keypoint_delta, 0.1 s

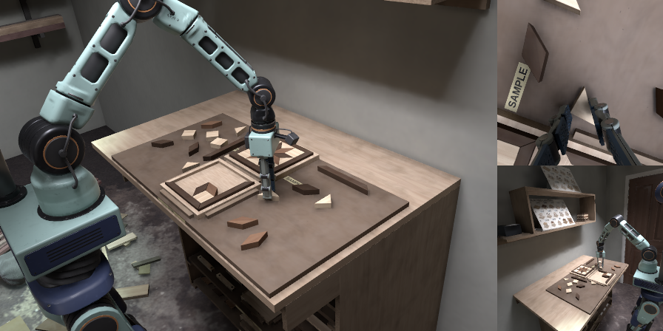R -9 687 1053, 0 100 -1, -26 -1 -96, 30. Base. Camera 736, -5 50 86, 100 10 0

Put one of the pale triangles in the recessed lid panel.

R500495500498501492502501508 B500500500
